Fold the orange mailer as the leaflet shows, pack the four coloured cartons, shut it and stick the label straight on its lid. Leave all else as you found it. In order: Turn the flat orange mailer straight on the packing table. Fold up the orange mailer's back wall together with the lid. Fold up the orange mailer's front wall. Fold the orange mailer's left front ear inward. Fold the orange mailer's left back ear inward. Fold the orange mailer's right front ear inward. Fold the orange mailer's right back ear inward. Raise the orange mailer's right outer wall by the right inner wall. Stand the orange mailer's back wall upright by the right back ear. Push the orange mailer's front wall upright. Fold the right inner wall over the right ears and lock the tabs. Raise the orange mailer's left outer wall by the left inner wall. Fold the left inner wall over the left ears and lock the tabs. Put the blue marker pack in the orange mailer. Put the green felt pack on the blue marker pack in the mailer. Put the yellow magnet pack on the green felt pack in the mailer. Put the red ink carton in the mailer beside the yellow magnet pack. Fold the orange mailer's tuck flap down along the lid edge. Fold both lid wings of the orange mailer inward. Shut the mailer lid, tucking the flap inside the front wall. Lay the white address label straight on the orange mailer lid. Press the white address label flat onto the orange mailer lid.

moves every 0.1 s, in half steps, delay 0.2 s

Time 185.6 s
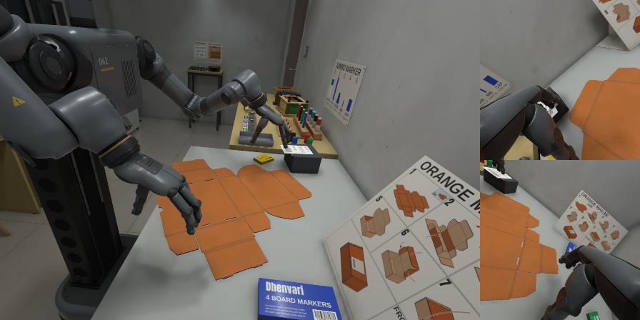C527 R470574338500600500600500490096t517487622i529606624m506607625r482607621e388459329 L534575443500600500400500509096t517513622i529394623m506393625r482393621e455567506

hold
R500496500 L500496500
R500482500e500484500 L500482500e500484500
R500466500e501466498 L500466500e500466500
R500452500e499454502 L499452502e500454500
R497446501e491452506 L499446502e503454499
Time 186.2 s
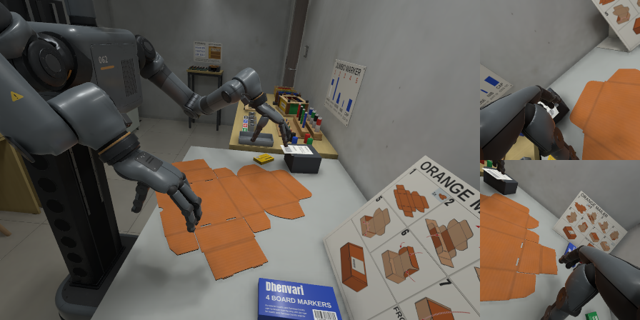C527 R470570338500600500600500490096t517487622i529606624m506607625r482607621e388455330 L534571442500600500400500509096t517513622i529394623m506393625r482393621e455563506

R499450502e495454504 L500450500e503456499
R500456500e500456500 L500456500e500456500
R500458500e500458500 L500458500e500458500
R500460500e501458498 L500460500e500458500
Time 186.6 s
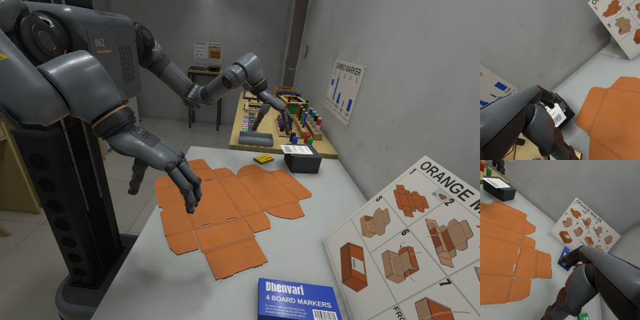C527 R470560338500600500600500490096t517487622i529606624m506607625r482607621e387448331 L534561443500600500400500509096t517513622i529394623m506393625r482393621e456556506

R500460500e503458499 L500458500e500458500
R500466500e505462496 L500464500e499460502
R500478500e508470491 L500478500e496468502
hold
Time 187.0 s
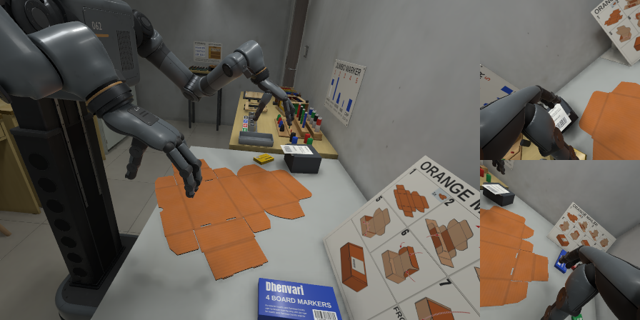C527 R470550338500600500600500490096t517487622i529606624m506607625r482607621e387437330 L534552443500600500400500509096t517513622i529394623m506393625r482393621e455545506

hold
hold
hold
hold
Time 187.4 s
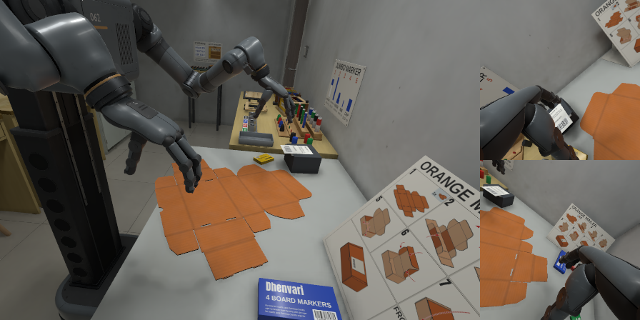C527 R470550338500600500600500490096t517487622i529606624m506607625r482607621e389435329 L534551442500600500400500509096t517513622i529394623m506393625r482393621e455543506

B498500496
B490500483
B481501465
R489496498 L492494497 B476501454
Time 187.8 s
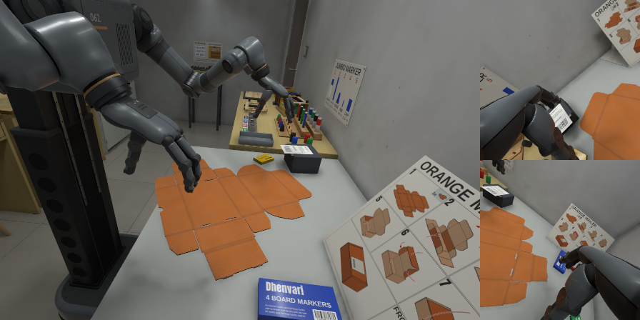C527 R469550337500600500599500490096t517487622i529606623m506607625r482607621e388435329 L534551442500600500400500510096t517513622i529394623m506393625r482393621e455543506

R488496497 B478501459
B487500477
hold
R517502504 L517510507
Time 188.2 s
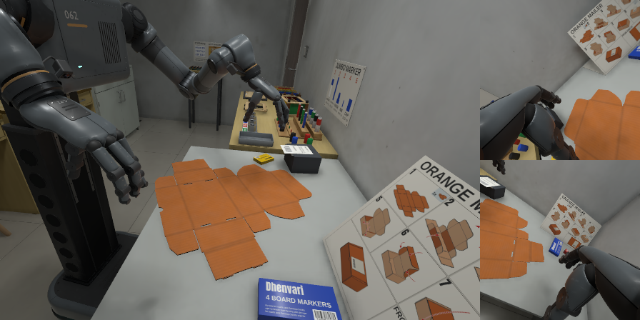C527 R446549329501600500598499478096t517487622i529606623m506607625r482607621e367435331 L523550424500600500402500522096t517513622i529394623m506393625r482393621e454543498

hold
hold
hold
hold
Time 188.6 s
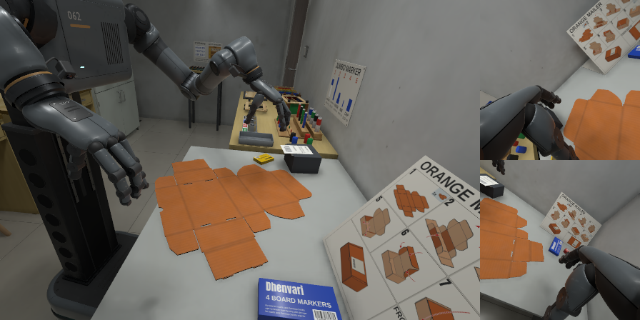C527 R449550329500600500598500478096t517487622i529606623m506607625r482607621e366435331 L526552426499600500402499521096t517513622i529394623m506393625r482393621e454543498

hold
hold
hold
hold
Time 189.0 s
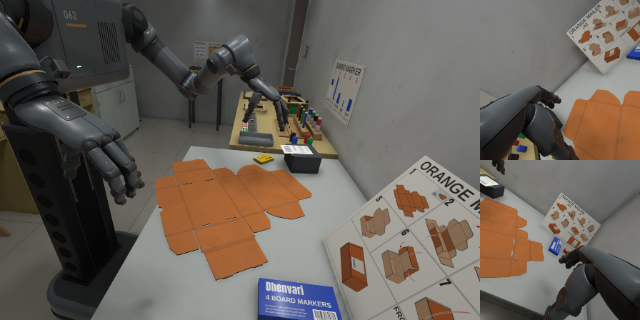C527 R448549329500600500598500478096t517487622i529606623m506607625r482607621e366435331 L525551425500600500402500522096t517513622i529394623m506393625r482393621e454543498

hold
R501502503500498500500
R507506507501496498500
R513510513501492496500
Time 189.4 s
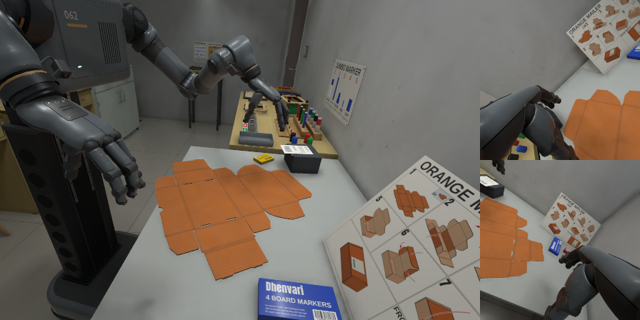C527 R448549329500600500598500478096t517487622i529606623m506607625r482607621e366435331 L525551425500600500402500522096t517513622i529394623m506393625r482393621e454543498

R517512518501488496500
R519514522501486496500e504530464
R521518526502486494500e500542457
R525520531501484491500e502550453
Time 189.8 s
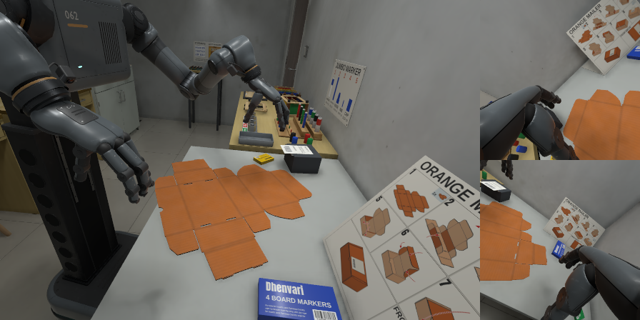C527 R451552332503600500599497485096t517487622i529606623m506607625r482607621e367438327 L525551425500600500402500522096t517513622i529394623m506393625r482393621e454543498

R528522533501482488500e506556451
R532522535501482488500e505564448
R532524538501482488500e504576450
R533524541499484487500e503586452
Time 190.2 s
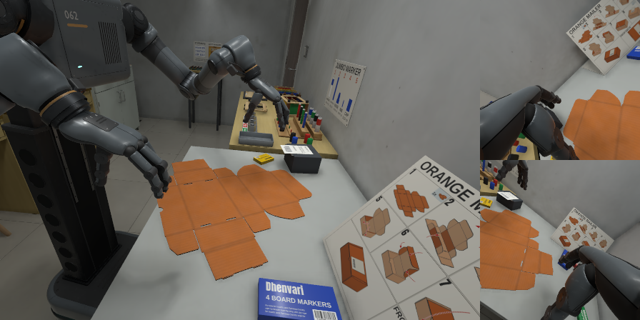C527 R457556339509600502600491497096t517487622i529606623m506607625r482607621e368448317 L525551425500600500402500522096t517513622i529394623m506393625r482393621e454543498

R533524541499486487500e501594455
R533524541498486489500
R531524540496488488500
R528524538495490489500e496612478
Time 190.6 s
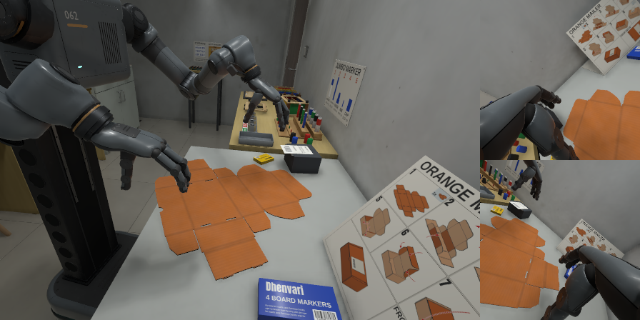C527 R464562348517598503598483509096t517487622i529606623m506607625r482607621e368466307 L525551425500600500402500522096t517513622i529394623m506393625r482393621e454543498

R526524537496490492500e494614487
R522526536496492495500e489620498
R520526535496492495500e490616508
R516526534497492498500e488614518
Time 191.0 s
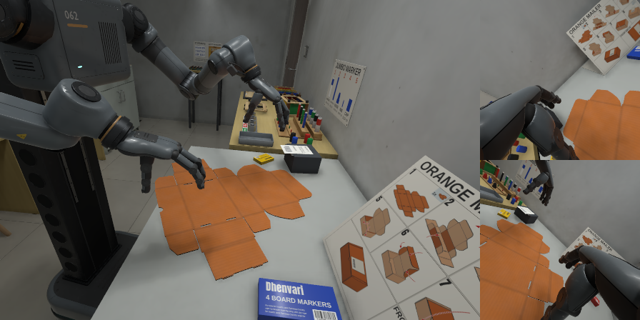C527 R470567356523597502596477517096t517487622i529606623m506607625r482607621e368489302 L525551425500600500402500522096t517513622i529394623m506393625r482393621e454543498

R511524534496494499500e486612529
R507526533497494501500e485606538
R505526532498492503500e486600546
R503524531498490503500e487592552
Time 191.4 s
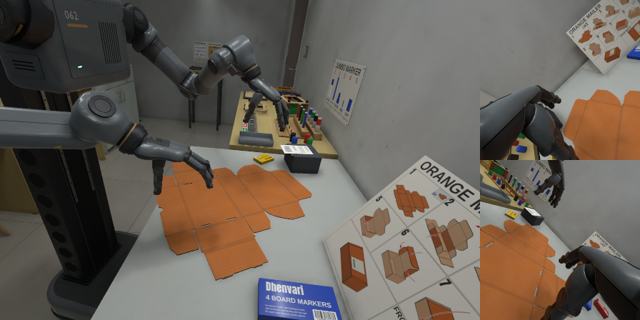C527 R473573363524597501595477522096t517487622i529606623m506607625r482607621e366514306 L525551425500600500402500522096t517513622i529394623m506393625r482393621e454543498

R501522532499490504500e487584556
R499520531499490504500e489574557
R498518532499490504500e491564557
R497516529502490504500e491556557
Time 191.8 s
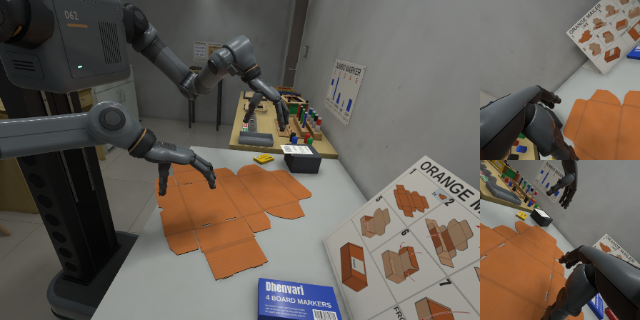C527 R473578370520598502594480529096t517487622i529606623m506607625r482607621e363534316 L525551425500600500402500522096t517513622i529394623m506393625r482393621e454543498

R497512527502490504500e492548552
R496510524502492504500e493538546
R497508519502494501500e495530540
R499506516502494501500e495524533
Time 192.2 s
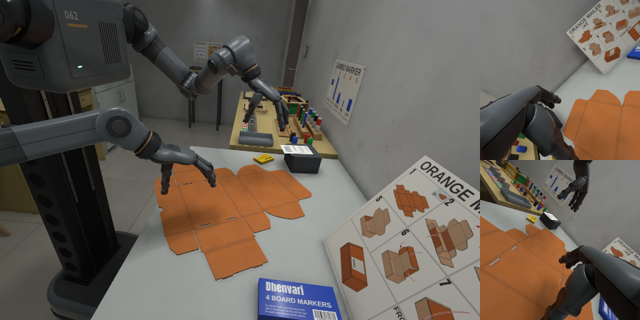C527 R473582377517598505592482536096t517487622i529606623m506607625r482607621e361546328 L525551425500600500402500522096t517513622i529394623m506393625r482393621e454543498

R498504513502494501500e498518525
R499502509e498510518
Re499504509
hold
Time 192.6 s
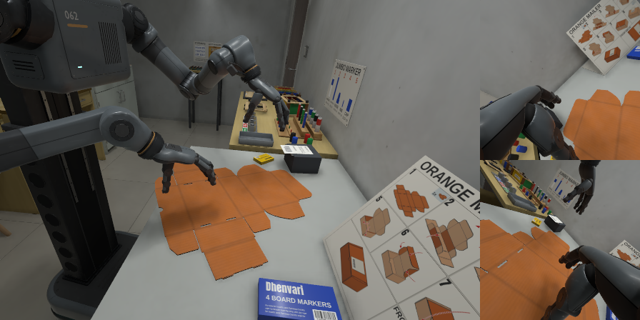C527 R472583380516598507590483540096t517487622i529606623m506607625r482607621e360552336 L525551425500600500402500522096t517513622i529394623m506393625r482393621e454543498

hold
Lt504498501i500498499
Lt530479502i501494497m500493499r500498499
Lt555449492i502478487m500482496r499488495
Lt555422472i504469480m500467487r498480491
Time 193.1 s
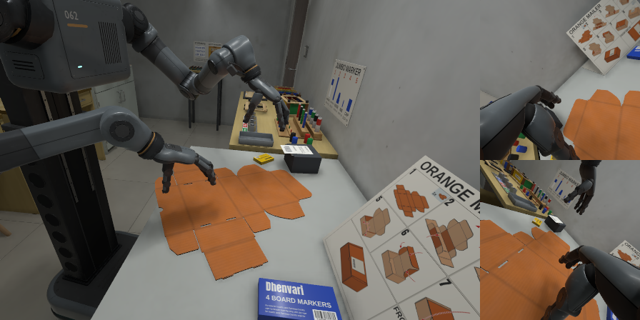C527 R472583380516598507590483539096t517487622i529606623m506607625r482607621e360552336 L525551425500600500402500522096t520512622i529394623m506393625r482393621e454543498

Lt522411455i504470477m500468484r497469480
Lt488429459m500478487r498479485
Li501493493m500486489
Li501496495m500492492r499493493
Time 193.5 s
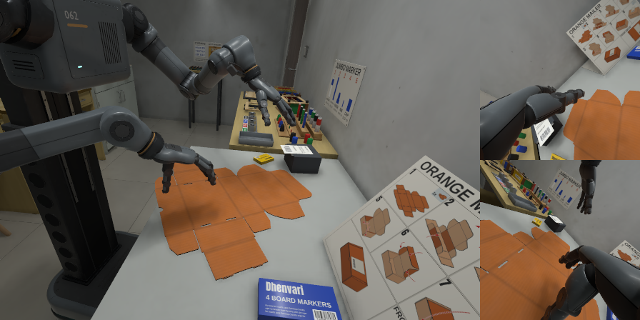C527 R472583380516598507590483539096t517487622i529606623m506607625r482607621e360552336 L525551425500600500402500522046t581424589i532364605m506358611r479366607e454543498

Lt492495498i501495494
Rt504502501i500502499
Rt530521502i501506497m500507499r500502499 Lm500501500
Rt555551492i502522487m500517496r499512495 Lt500500499m500501500
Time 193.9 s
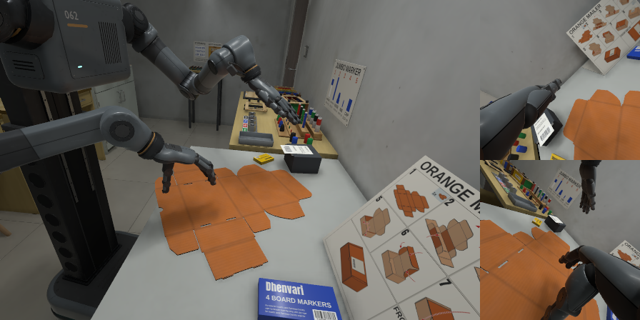C527 R472583380516598507590483539096t517487622i529606623m506607625r482607621e360552336 L525551425500600500402500522026t559398575i533361601m506350605r478357598e454543498

Rt555578472i504531480m500533487r498520491 Li500500499m500501500
Rt522589455i504530477m500532484r497532480 Lt499500500m500495494
Rt488571459m500523486r498521485
Ri501507493m500512490r499512490 Li501496495
